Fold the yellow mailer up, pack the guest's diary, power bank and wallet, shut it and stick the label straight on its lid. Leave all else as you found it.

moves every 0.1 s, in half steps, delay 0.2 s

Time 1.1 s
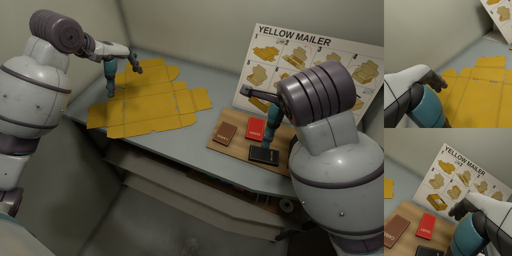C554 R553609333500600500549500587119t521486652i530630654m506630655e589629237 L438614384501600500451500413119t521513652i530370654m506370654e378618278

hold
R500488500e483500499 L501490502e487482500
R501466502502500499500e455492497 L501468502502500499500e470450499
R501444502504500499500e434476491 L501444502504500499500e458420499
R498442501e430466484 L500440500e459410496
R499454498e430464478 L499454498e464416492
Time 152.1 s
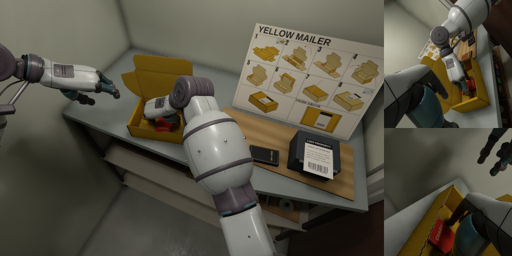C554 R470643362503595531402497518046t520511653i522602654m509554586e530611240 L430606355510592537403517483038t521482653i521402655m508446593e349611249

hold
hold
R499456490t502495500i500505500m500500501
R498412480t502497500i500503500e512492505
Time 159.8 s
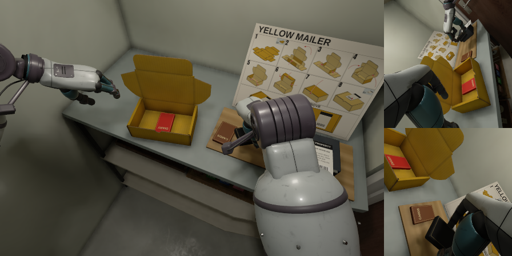C554 R540618333530595509478497598032t522522653i522592655m509556579e553620206 L430606355510592537403517483038t521482653i521402655m508446593e349611249

R457500511500460500500
R457500511499460503500
R457500511499460503500
R457502511501460502500
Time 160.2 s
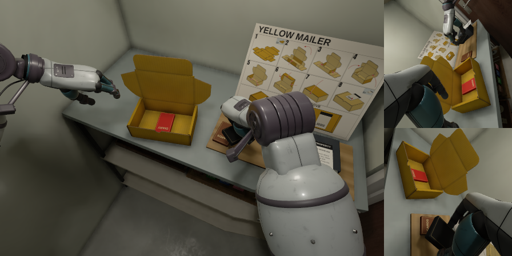C554 R531618335527595517452497588032t522522653i522592655m509556579e556618207 L430606355510592537403517483038t521482653i521402655m508446593e349611249

R456502514501460502500
R455502512501460502500e501488525
R457500511498460501500e498488528
R457500511500460500500
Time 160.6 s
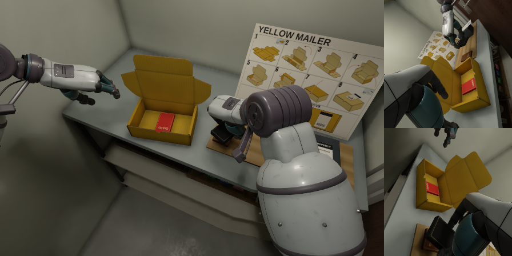C554 R522618338521595524430497571032t522522653i522592655m509556579e558615210 L430606355510592537403517483038t521482653i521402655m508446593e349611249

R458500513501460502500
R456502514501460502500
R456502514498460501500
R452500515498462501500
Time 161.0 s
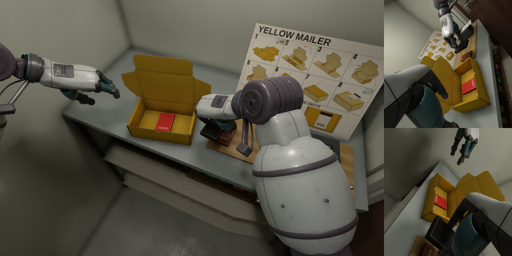C554 R513619341513595529413497549032t522522653i522592655m509556579e558612216 L430606355510592537403517483038t521482653i521402655m508446593e349611249

R445502519498468501500
R438504523500474500500
R426504531500480500500
R419506536501486502500
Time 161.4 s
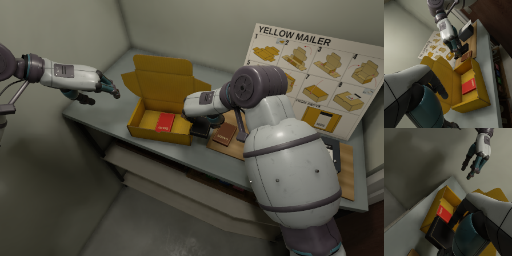C554 R503619344506595530404498527032t522522653i522592655m509556579e556609224 L430606355510592537403517483038t521482653i521402655m508446593e349611249

R406508542501492502500e436500551
R401508545e430500551
R395508547e426496552
R403508545e433492548
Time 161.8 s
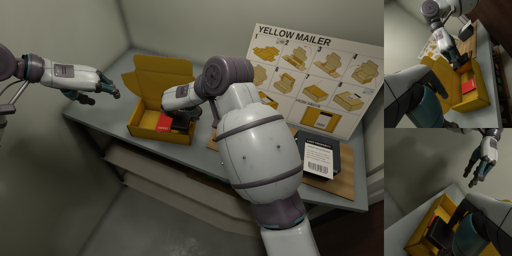C554 R486621352503595531402497518032t522522653i522592655m509556579e546608234 L430606355510592537403517483038t521482653i521402655m508446593e349611249

R436506530
hold
hold
hold
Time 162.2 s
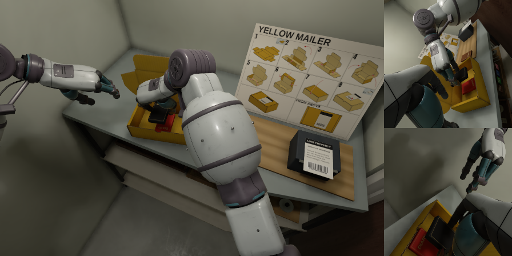C554 R469622359503595530402498518032t522522653i522592655m509556579e533607244 L430606356510592537403517483038t521482653i521402655m508446593e349611249

hold
hold
R498500501
R498500501
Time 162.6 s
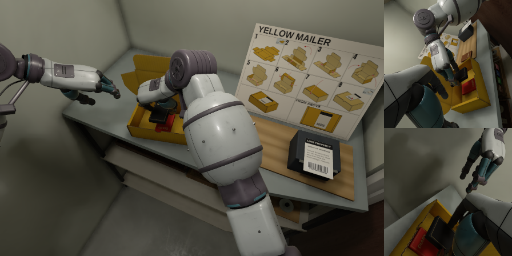C554 R470622359503595531402497518032t522522653i522592655m509556579e533607243 L430606355510592537403517483038t521482653i521402655m508446593e349611249

hold
hold
hold
hold
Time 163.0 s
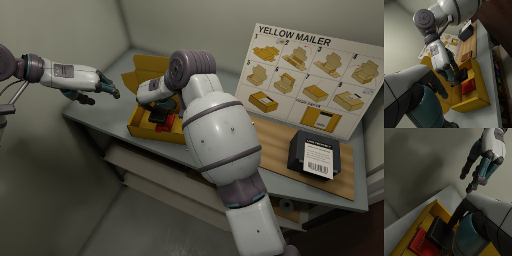C554 R470622359503595531402497518032t522522653i522592655m509556579e533607243 L430606355510592537403517483038t521482653i521402655m508446593e349611249

R500530506
R502558514
R502574514
R502560512
R500548506
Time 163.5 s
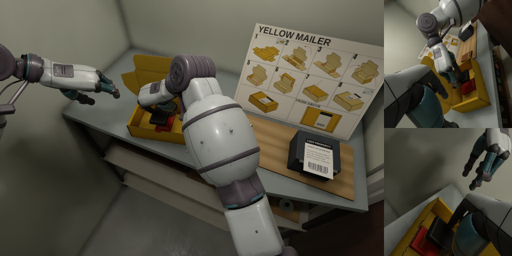C554 R470628360503595531402497518032t522522653i522592655m509556579e532608243 L430606355510592537403517483038t521482653i521402655m508446593e349611249

R499540503t501512499i501487498
R499524498t500504500i500496500
Rt500499500i500501500
hold
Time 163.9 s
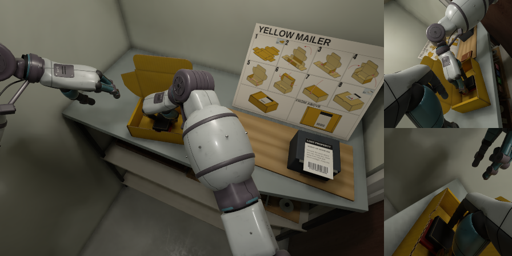C554 R470639362503595531402497518032t522521653i522592655m509556579e530609241 L430606355510592537403517483038t521482653i521402655m508446593e349611249

Rt500499500i500501500
hold
Rt500497500i500503500
Rt500495500i500506500m500499504
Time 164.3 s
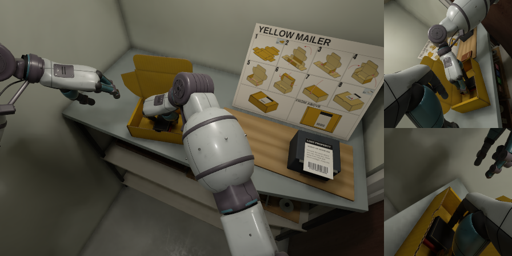C554 R470640362503595531402497518035t521520653i521594655m509556579e530610241 L430606355510592537403517483038t521482653i521402655m508446593e349611249

Rt500496500m500500507
Rt500499500i500503500m500500507
Rm500500507
Rm500499506
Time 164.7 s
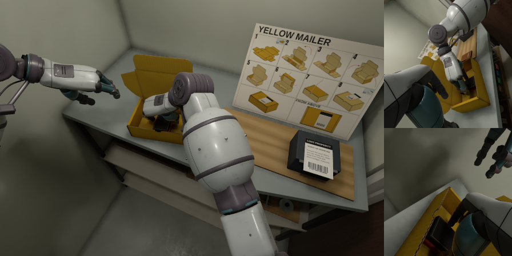C554 R470640362503595531402497518042t521515653i521600655m509556584e530610241 L430606355510592537403517483038t521482653i521402655m508446593e349611249

Rm500499505
Rm500499504
hold
hold
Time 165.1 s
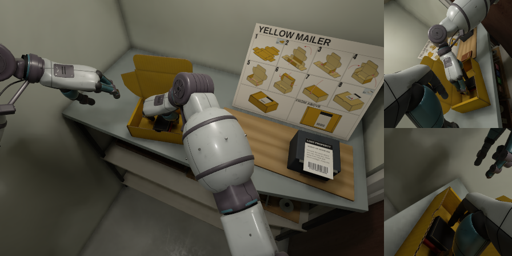C554 R470640362503595531402497518041t521516653i521600655m509555592e530610241 L430606355510592537403517483038t521482653i521402655m508446593e349611249

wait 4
R499456490t500496500i500503500
R499416477t500498500i500502500
R511398467t500495500i500505500
R527422458t500496500i500504500
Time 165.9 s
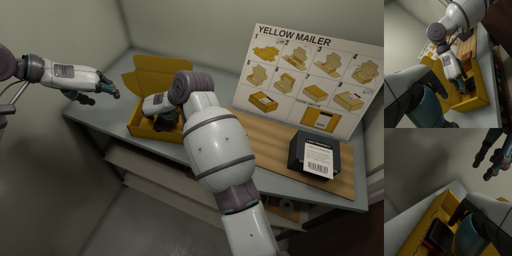C554 R470635361503595531402497518042t521515653i521601655m509554593e531610241 L430606355510592537403517483038t521482653i521402655m508446593e349611249

R560452456e545502476
R585472457
R603490455
R608490458
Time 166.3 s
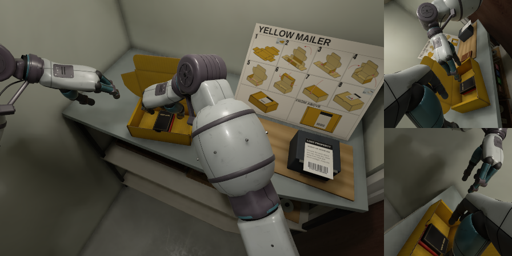C554 R477621353503595532402497518049t521511653i521605655m509554593e538608239 L430606355510592537403517483038t521482653i521402655m508446593e349611249

R609494466498504501500
R607494479497510499500
R602498500497522499500
R600498519500530500500e527494479
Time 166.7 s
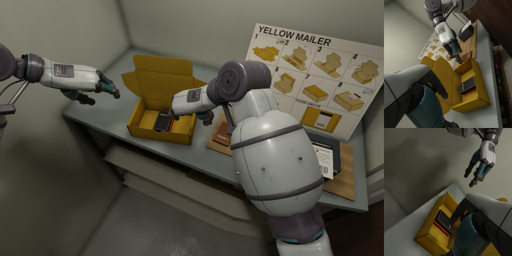C554 R498619345503595531402497520049t521510653i521606655m509554593e552608229 L430606355510592537403517483038t521482653i521402655m508446593e349611249

R598500532500536500500e517496488
R593500536499536498500
R560502525499524498500
R524500511
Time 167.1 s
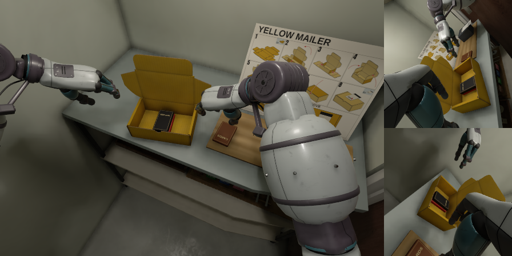C554 R521619350510595529409497542049t521510653i521606655m509554593e559607224 L430606355510592537403517483038t521482653i521402655m508446593e349611249

R503500501502502499500
hold
hold
R501536497
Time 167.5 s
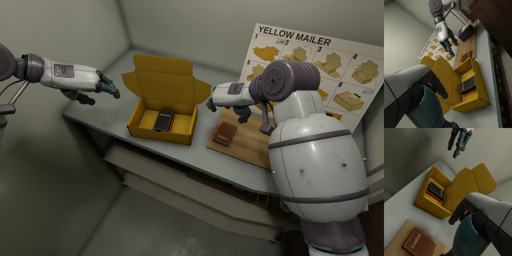C554 R524619351512595529411497546049t521510653i521606655m509554593e560606224 L430606355510592537403517483038t521482653i521402655m508446593e349611249

R503574497500502500500
R502598493
R503584497500502500500
R503568497
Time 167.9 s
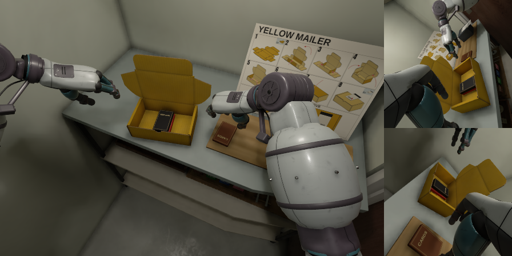C554 R525628351512595528412497547049t521510653i521606655m509554593e559608222 L430607355510592537403517483038t521482653i521402655m508446593e349611249

R501556497
R499534498
hold
Rt501500500
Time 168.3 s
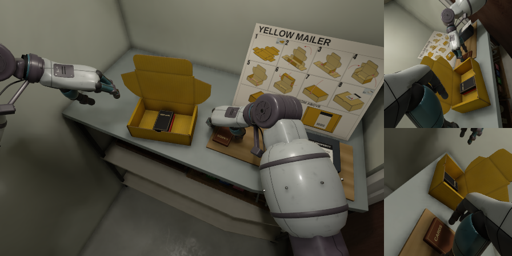C554 R525641350512595528412497547049t521510653i521606655m509554593e557612218 L430606355510592537403517483038t521482653i521402655m508446593e349611249

hold
Rt501505500i500498500
Rt501508500i500494500
Rt501511500i500491500
Rt501513500i500489500
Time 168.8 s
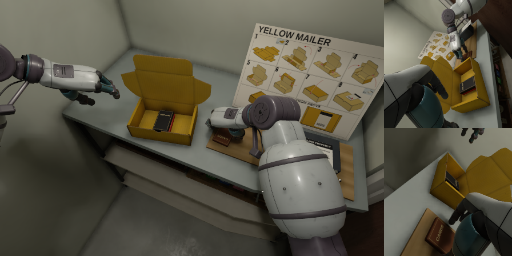C554 R525641350513595528412498548049t520510653i521605655m509554593e557612217 L430606355510592537403517483038t521482653i521402655m508446593e349611249

Ri501489500
Rt502511500i501489500
Rt502500500i500499500
Rt503506500i501494499m500500498
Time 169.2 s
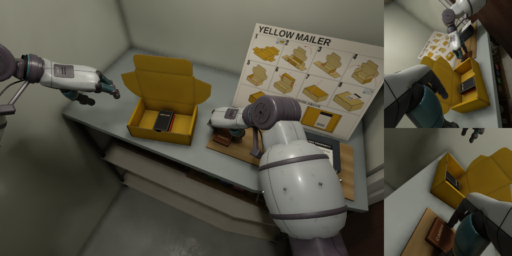C554 R525641350513595528412498548037t519516653i521594655m509554593e557612217 L430606355510592537403517483038t521482653i521402655m508446593e349611249

Rt503513499i502489498m500499496
Rt503518498i502485497
Rm500500496
Rt503521497i501485497m500500496
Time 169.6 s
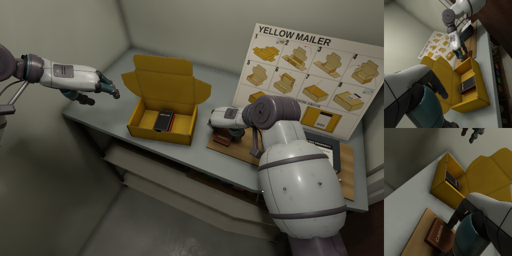C554 R525641350513595528412498548036t519516653i522591655m509554591e557612218 L430606355510592537403517483038t521482653i521402655m508446593e349611249

Rt503519498m500500496
Rt503519498m500500496
Rm500500496
R499496503
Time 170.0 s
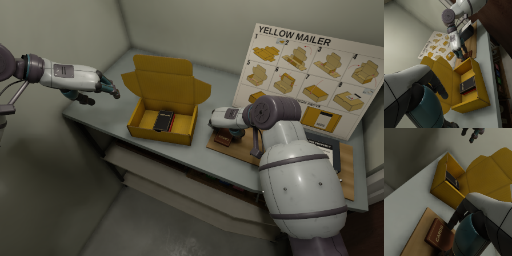C554 R525641350513595528412498548033t519518653i522589654m509554586e557612217 L430606355510592537403517483038t521482653i521402655m508446593e349611249

R499462503m500500496
R499420503e507484517
R496394501
R488406495500496500500t502519497i502485497m500502498
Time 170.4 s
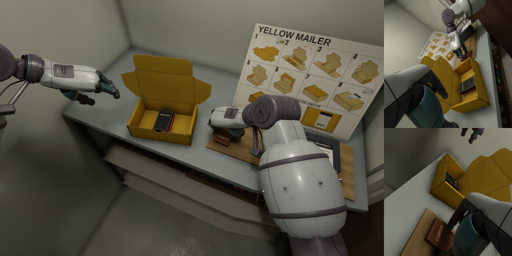C554 R525640350513595528412498547032t520519653i522589654m509554582e557612218 L430606355510592537403517483038t521482653i521402655m508446593e349611249

R470432491500488500500
R450454486500478500500
R430480482498472501500
R416496480498468501500
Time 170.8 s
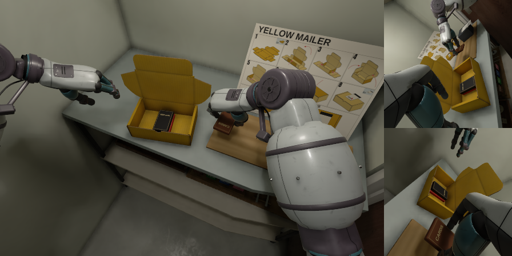C554 R523621349512595529411497545032t521519653i522589654m509555579e560607222 L430606355510592537403517483038t521482653i521402655m508446593e349611249

R408506487498470501500
R408506499500474500500
R407506516500484500500e449506539
R405510530499492503500
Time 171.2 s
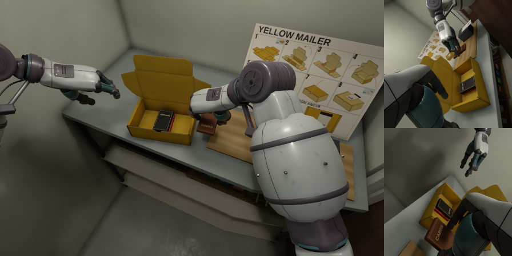C554 R507619346506595531403498526032t521520653i522589654m509556578e556607226 L430606355510592537403517483038t521482653i521402655m508446593e349611249

R402510541t501517497
R401508545
R401510545
R408510541502500499500
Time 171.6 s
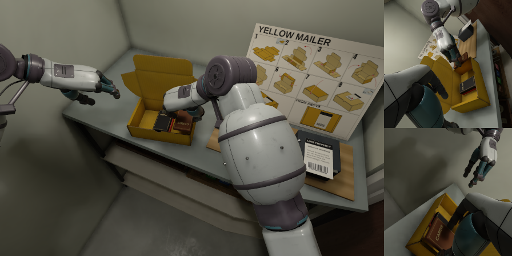C554 R487620351503595530402497518032t521520653i522589654m509556578e545608235 L430606355510592537403517483038t521482653i521402655m508446593e349611249

R442506529
R476502512
hold
hold
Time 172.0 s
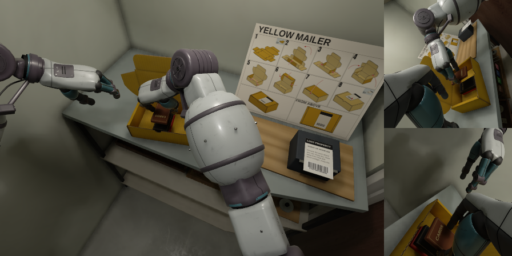C554 R470622359503595531402498518032t521520653i522589654m509556578e534606244 L430606355510592537403517483038t521482653i521402655m508446593e349611249

hold
hold
hold
R500502500
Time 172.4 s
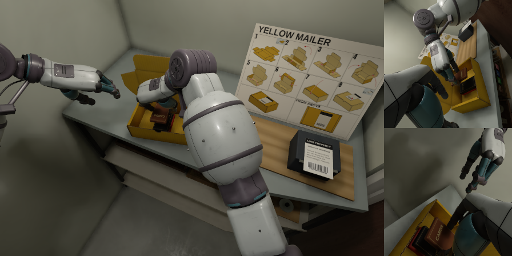C554 R470622359503595531402497518032t521519653i522589654m509556578e534606244 L430606355510592537403517483038t521482653i521402655m508446593e349611249

R500502500
hold
Rt500518498
hold
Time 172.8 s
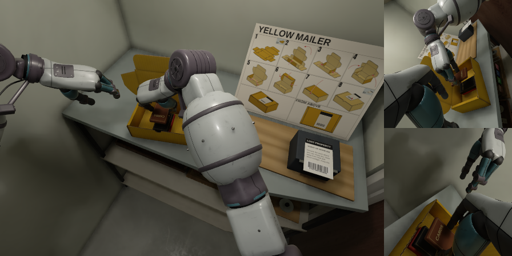C554 R470622359503595531402497518032t521519653i522589654m509556578e534606244 L430606355510592537403517483038t521482653i521402655m508446593e349611249

hold
R501532510
R502562520
R501574516
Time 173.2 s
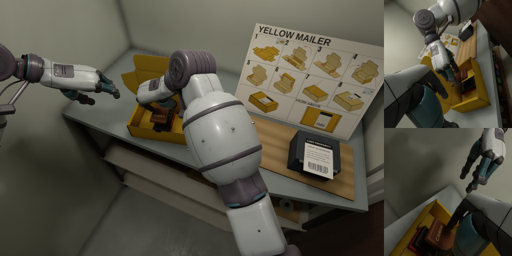C554 R470623359503595531402497518032t520520653i522589654m509556578e533606244 L430606355510592537403517483038t521482653i521402655m508446593e349611249

R500554508t501513498i502488498
R500528500t500504500i500496500
R499510498t500499500i500501500
R499500498
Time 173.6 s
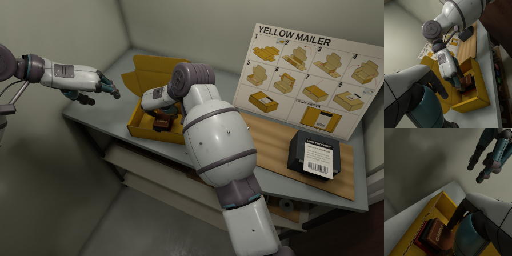C554 R470635362503595531402497518033t519519653i522589655m509556578e531609242 L430606356510592537403517483038t521482653i521402655m508446593e349611249

hold
Rt501500500i500500499
Rt501498500i500502500
Rt501495500i499508500m500499504
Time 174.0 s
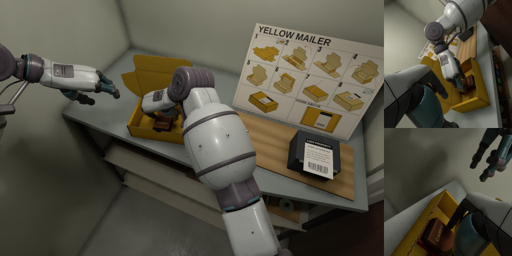C554 R470636362503595531402497518036t519517653i522592655m509556578e531609242 L430606355510592537403517483038t521482653i521402655m508446593e349611249

Rt502494500i500510500m500500507
Rt502497500m500500507
Rt501501500i500502500m500500508
Rt500503500m500500507
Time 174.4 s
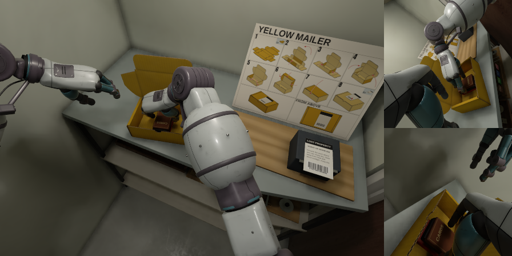C554 R470636362503595531402497518043t520513653i521599655m509555582e531609242 L430606355510592537403517483038t521482653i521402655m508446593e349611249

Rt500503500m500499506
hold
hold
hold
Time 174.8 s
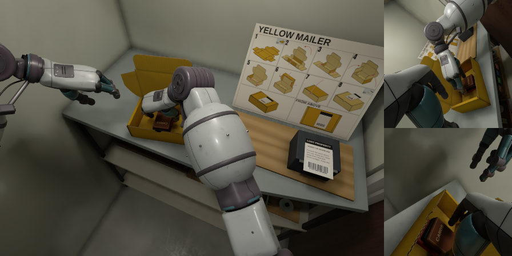C554 R470636362503595531402497518043t521514653i521601654m509555591e531609242 L430606355510592537403517483038t521482653i521402655m508446593e349611249

R498462488t500498500i500502500
R498424473t500501500i500498500e513494500 L503498501500504500500t500498500i500502500
R510404459t500502500e525494494 L511490507501516502500t500495499i500504499m500500499
R528420447t500508500i501492500m500500499e535496485 L519484513502528506500t500498500i500502500m500500499
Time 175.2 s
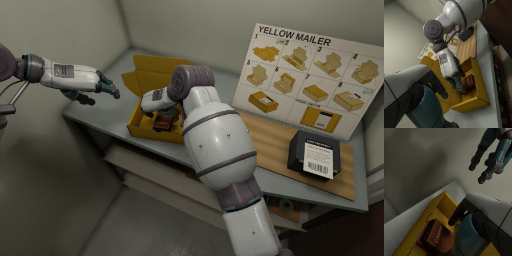C554 R470631361503595531402497518043t521514653i521601655m509554592e532609242 L430606356510592537403517483038t521482653i521402655m508446593e349611249

R552436446t500502500i500498500m500500501 L527482519503534510500i500501500m501500500
R564440451498498501500t500504500i500496500m499500500 L529476520505536509500m500500501
R568446462500492500500t500508499i500492499m500500497 L529478520505538509500
R562446478500486500500t500502500i500499500m500500501 L525478519503538510500
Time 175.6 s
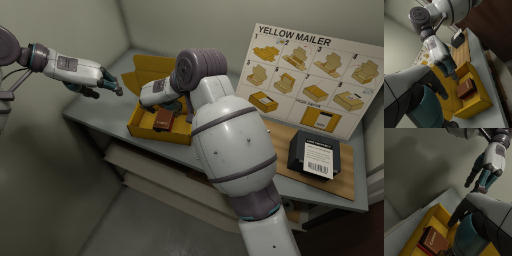C554 R476615351503595532402497518036t521519653i522596655m509554592e539608239 L434603358513592537401513502034t521480653i522404655m509446592e350606256

R552448507503478497500m500500501 L526476521503536510500
R545450530505470496500 L526478521503536510500
R538454543505464496500 L527482521503536510500
R539452544505464496500t500499500 L526480521503536510500
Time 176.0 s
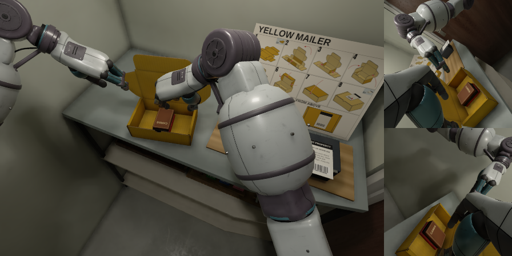C554 R488604348501594534400498506032t521522653i522594654m509554593e548603238 L440598362517592536404506528034t521480653i522404655m508446593e355597267

R539450544507464496500 L527476521505536509500
R535454539507466496500 L526478517504534507500
R522470524503478497500 L516486512502522506500
L506494505
